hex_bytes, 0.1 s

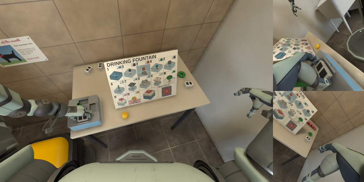R 445 440 218, 0 100 0, 0 0 100, 81, tips 13 -11 103, 20 89 104, 5 90 105, -8 34 56. L -288 609 222, -3 100 6, -96 -1 -26, 53, tips 12 -5 105, 19 -69 105, 5 -71 105, -8 -36 46. Base. Head 0 57. Camera 700, 0 84 54, 100 0 0

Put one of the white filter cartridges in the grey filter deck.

80080080080080080000080080080080080080080080080080080080080080080080080080056580880F7FF8008008008007F3801800800800800800800800800
